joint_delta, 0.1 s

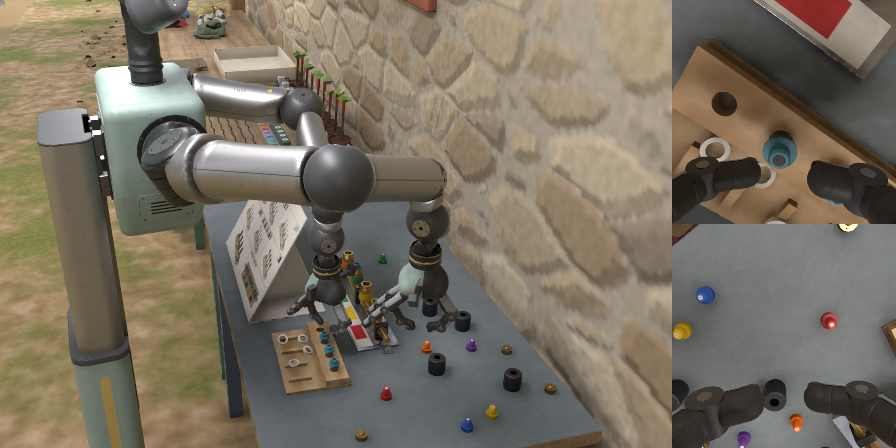R joints 118 61 -132 109 -69 7 -11, 474 -383 197, -1 0 -100, -82 57 0, 21, tips 0 -20 129, 23 103 129, 0 19 130, -23 103 129. L joints 85 -16 -116 85 -67 -2 -54, 368 -136 62, 0 3 -100, 41 -91 -3, 25, tips 0 22 129, 23 -98 134, 0 -20 131, -23 -98 134. Torso joints 860. Base. Camera -68 -1409 1006, 30 84 -45, 94 -34 0

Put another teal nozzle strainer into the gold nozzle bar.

Rt500500499i500500500m500500500r500500500 L494499496499503495501499t500500500i500495495m500500500r500495495
